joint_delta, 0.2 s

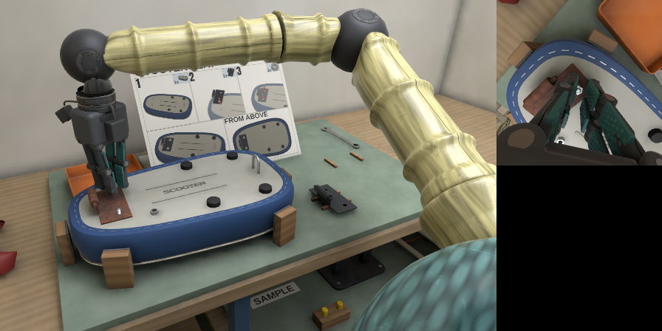R joints 119 37 74 100 -67 -87 -129, 731 -110 144, 1 1 -100, 14 -99 -1, 15. Torso joints 428. Camera 113 211 521, 57 -67 -47, -76 -65 0

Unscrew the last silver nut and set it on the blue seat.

R526495464504515522748506
